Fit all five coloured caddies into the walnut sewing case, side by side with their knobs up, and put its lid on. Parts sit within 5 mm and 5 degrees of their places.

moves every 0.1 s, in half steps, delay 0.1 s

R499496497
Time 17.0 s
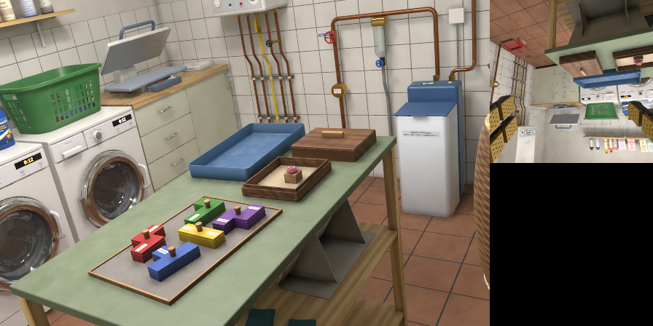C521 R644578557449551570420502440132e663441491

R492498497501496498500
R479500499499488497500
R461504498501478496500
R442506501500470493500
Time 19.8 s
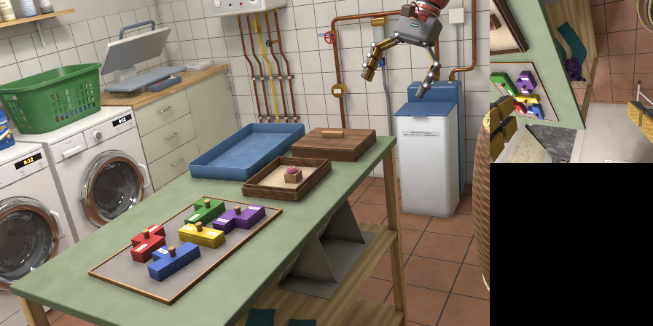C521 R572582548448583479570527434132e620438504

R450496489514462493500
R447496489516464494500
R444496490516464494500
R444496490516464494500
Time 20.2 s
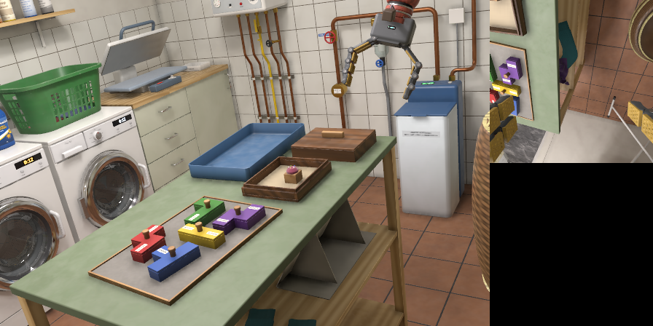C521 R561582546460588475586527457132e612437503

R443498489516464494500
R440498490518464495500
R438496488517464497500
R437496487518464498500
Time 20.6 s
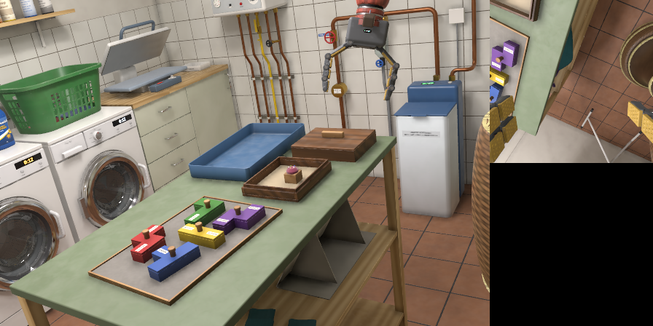C521 R549582545470593476595526484132e604438501

R435496486518464498500
R433496482518464498500
R430496483517464499500
R428496479519464500500
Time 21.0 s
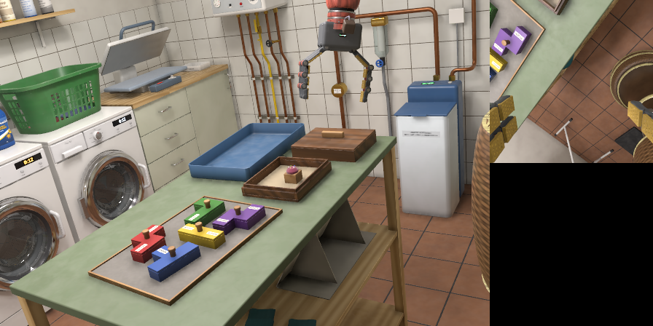C521 R536582542478596481596524512132e596438498

R425496480519464500500
R423496476518464502500
R421498470518464502500
R421498468518464505500
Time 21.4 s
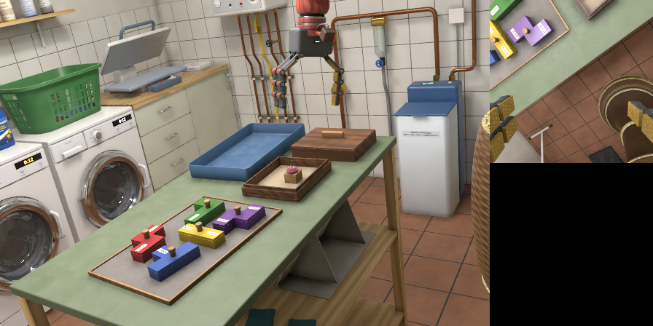C521 R520582538483598488590521539132e588440494

R418496465520464506500
R417494463520466506500
R417496455518466505500
R416496453517464506500
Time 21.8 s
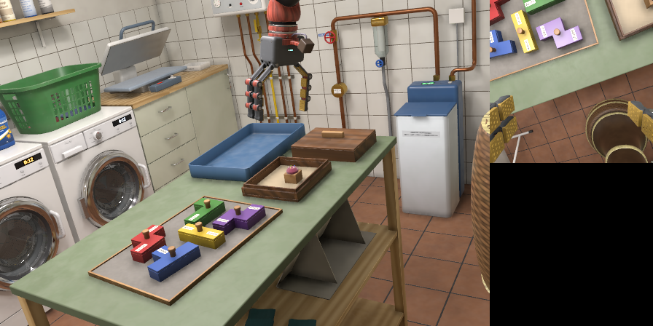C521 R503582531482598498577515562132e580441489

R415496447516464508500
R413494443518464509500
R416496435518464509500
R414496430517464511500
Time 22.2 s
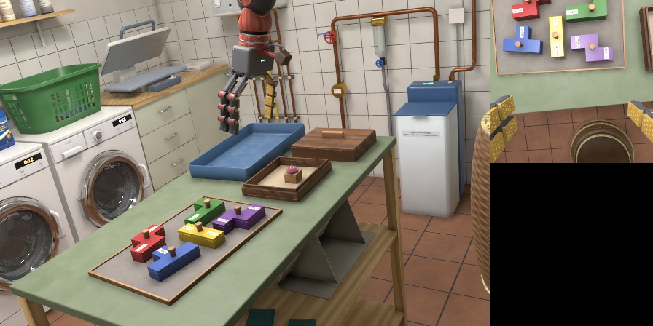C521 R485582520478597505558509581132e572443483

R417496427517464511500
R421496427515466510500
R436496437513472509500
R453494455509480508500
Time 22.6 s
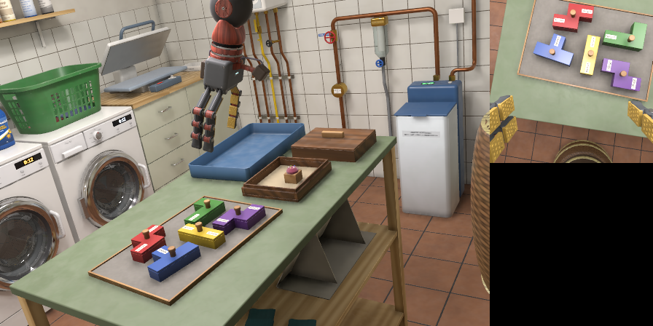C521 R468582505471595509536502593132e565446475

R476494475504488505500
R494496491
hold
R504496501499500502500
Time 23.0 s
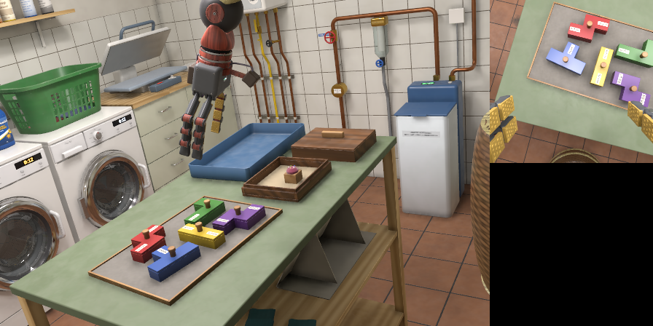C521 R463582501468594510529499596132e563447472

R503496499
hold
hold
hold
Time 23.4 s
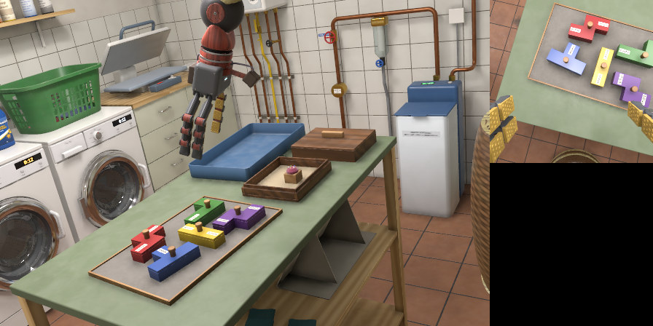C521 R463582501468594510529500596132e563447472

R506494502
R509492501
hold
hold
hold
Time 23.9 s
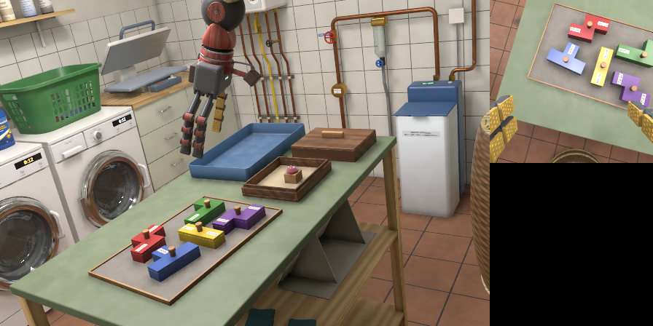C521 R463582501468594510529500596132e563447472

R505498518501496503460
R511500538501492503460
R521502566501486503460
R525502586501482503500
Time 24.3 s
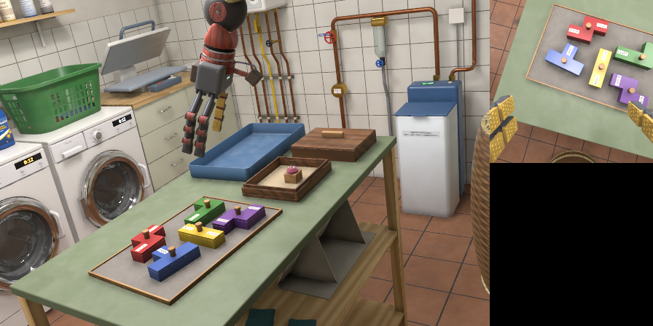C521 R464582504467594509526500596132e564447474

R528504600499480504500
R528504604501478506460
R528504604501478506460
R530504601502478504460
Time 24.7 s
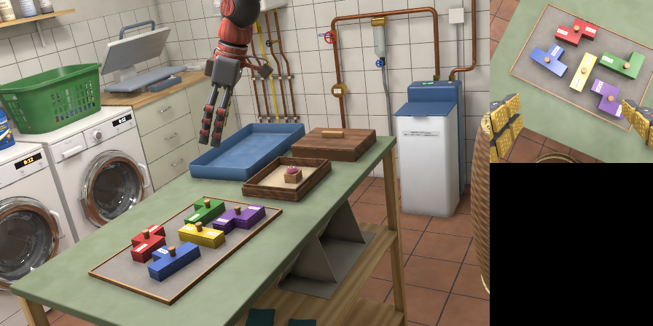C521 R468583522463593504513501599117e566449484

R528504597502480504460e499526564
R526504588502480504460e499526559
R520502568502484504460e497524548
R515500546501490503460e497522534
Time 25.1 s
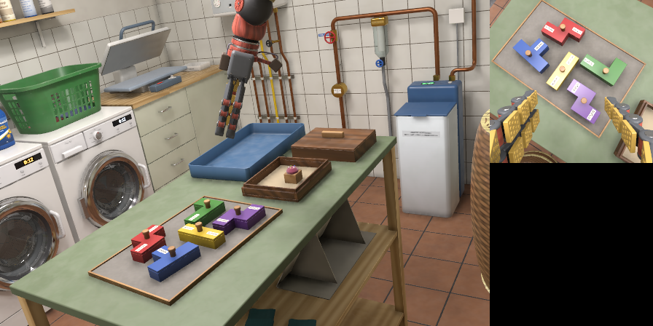C521 R473585542460592499498501600081e568453496

R509496523501496503462e495514518
Re493512510
hold
R503496499
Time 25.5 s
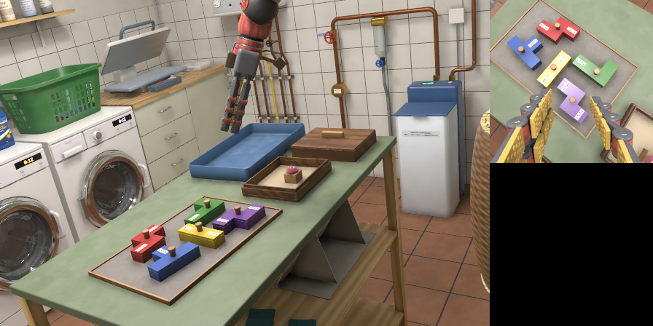C521 R475585548459591497493501600044e569455500

hold
R503500502
R504508501e491518506
R503520499e492530505
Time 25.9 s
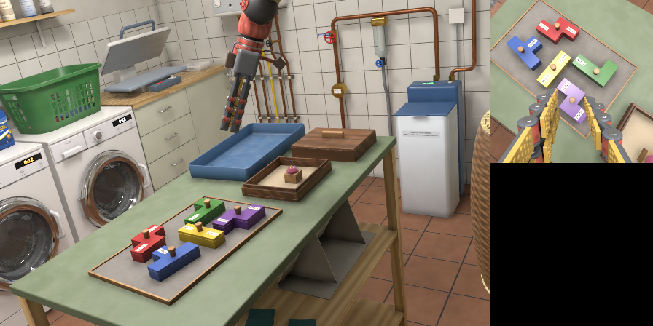C521 R475586548459591497493500600033e569455500

R504532498e490542505
R503542499e487548508
R503538499e488544507
R504530501e491542506
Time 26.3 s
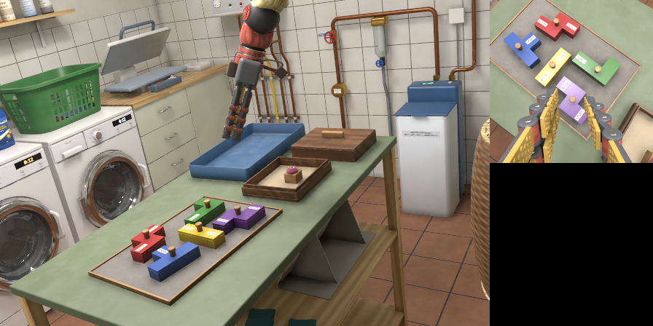C521 R475592548459591497493500600033e568461500

R504524501e495540504
R506528499e494542506
R503532499e490544505
R502530501e490542505
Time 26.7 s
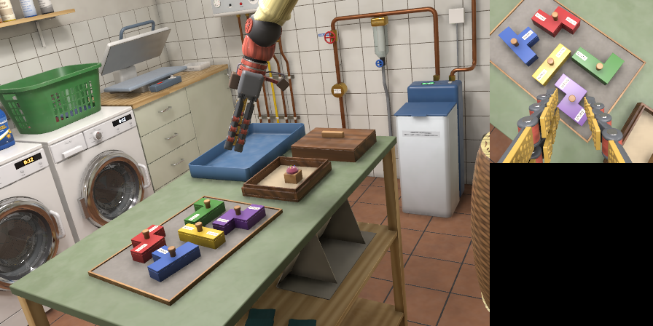C521 R475599548459591497493500600033e568467501

R502530501e492542505
R504530501e492542505
R506530499e492542505
R504528501e492540505
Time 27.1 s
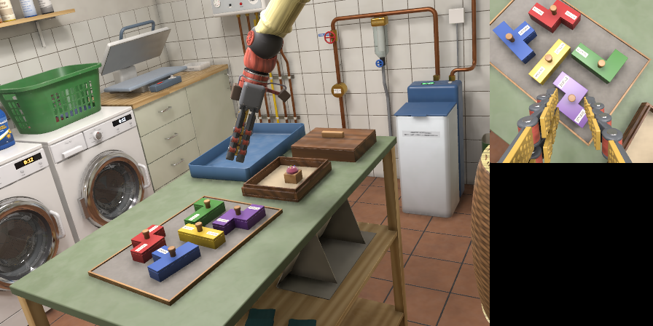C521 R475606548459591497493500600033e568474501

R503528499e492540505
R503528499e492540505
R503526499e492540505
R503526499e495540504
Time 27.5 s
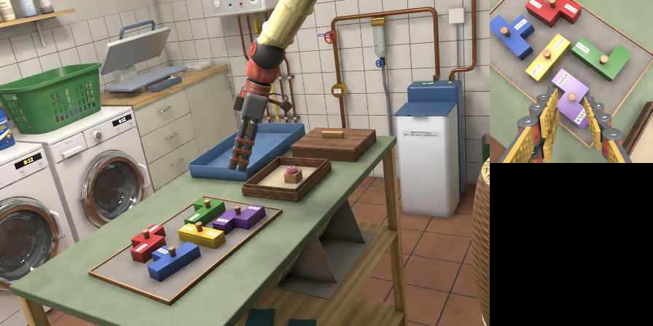C521 R475612548459591497493500600033e568481501

R503530499e492542505
R504530501e492542505
R504528501e492540505
R503526499e494540506
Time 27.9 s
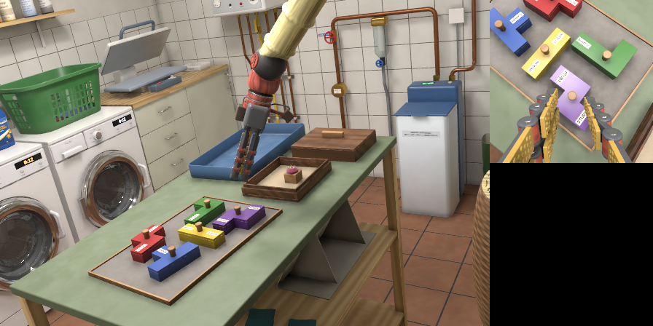C521 R475619548459591497493500600033e568487501

R503530499e492540505
R503528499e492540505
R503528499e492540505
R503528499e494540506
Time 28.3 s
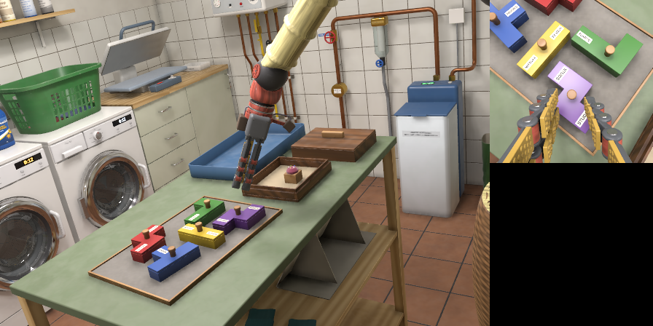C521 R475625548459591497493500600033e568494501

R504524501e495538504
R504514501e496532502
hold
R503496499
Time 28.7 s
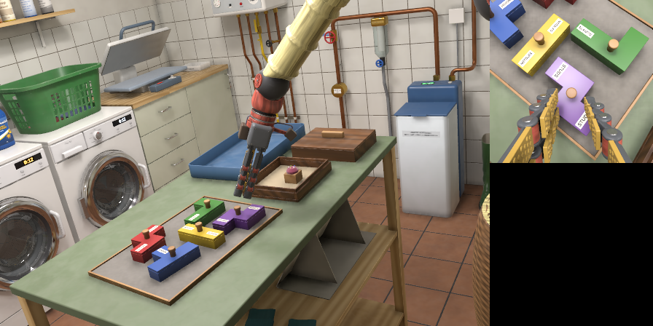C521 R475630548459591497493500600033e568499500

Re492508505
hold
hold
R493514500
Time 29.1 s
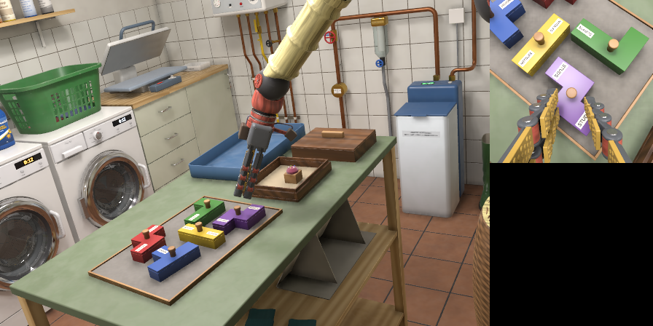C521 R475630548459591497493500600033e569500500

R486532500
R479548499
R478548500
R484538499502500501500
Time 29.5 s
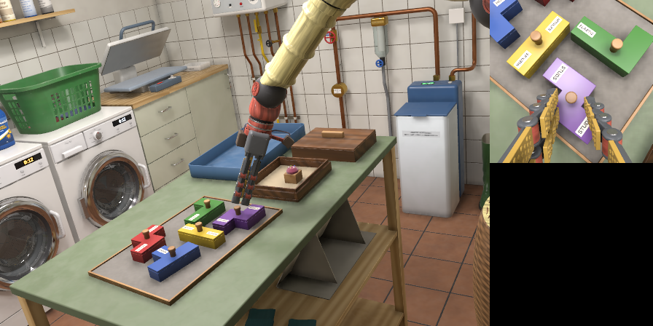C521 R472636548459591497493500600033e565504502

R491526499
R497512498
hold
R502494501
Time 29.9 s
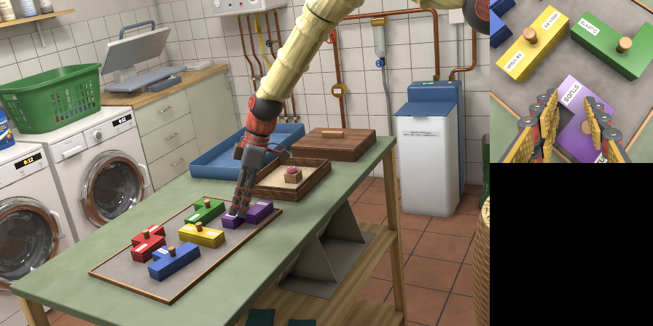C521 R469643548459591497493500600033e561509503

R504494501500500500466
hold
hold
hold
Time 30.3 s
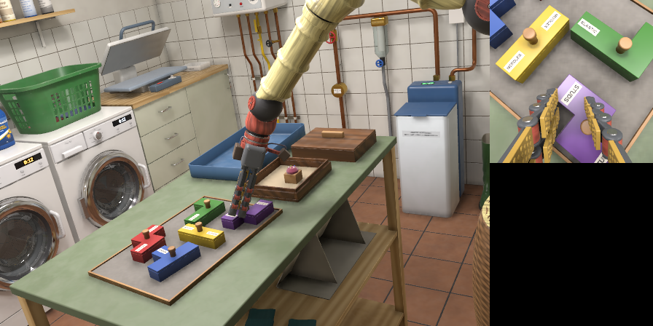C521 R469643548459591497493500600033e561509503

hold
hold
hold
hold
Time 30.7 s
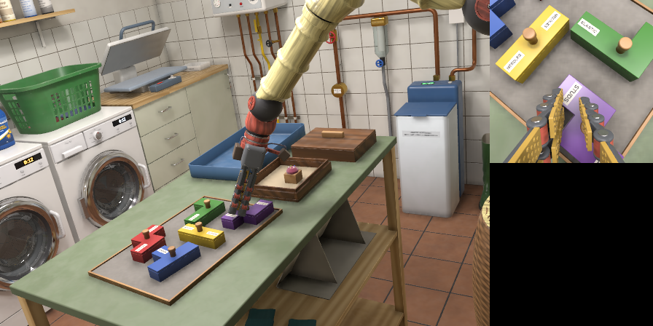C521 R469643548459591497493500600016e561509503

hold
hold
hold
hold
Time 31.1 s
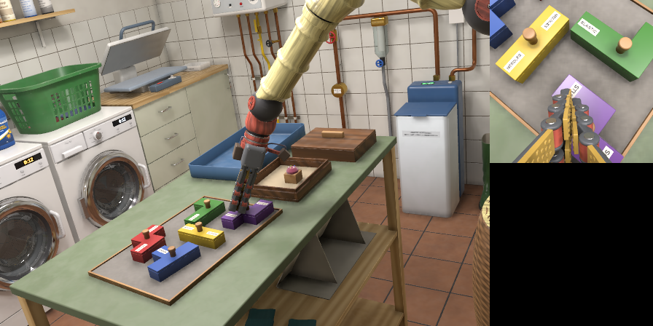C521 R469643548459591497493500600000e561509503

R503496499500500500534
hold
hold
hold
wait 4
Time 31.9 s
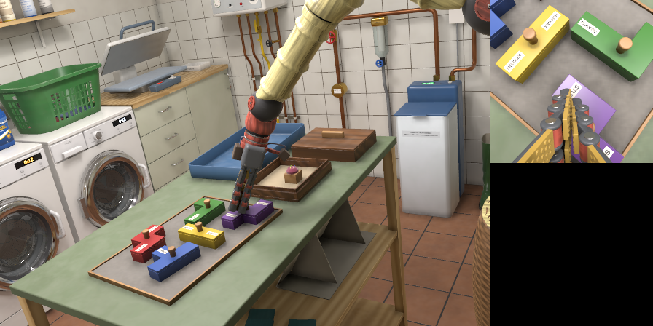C521 R469643548460591497493500600001e561509503

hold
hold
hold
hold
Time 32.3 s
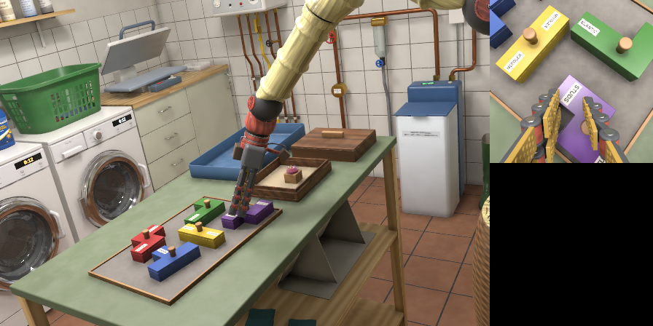C521 R469643548460591497493500600033e561509503

R506490502
R512476500
R521458501
R526444500
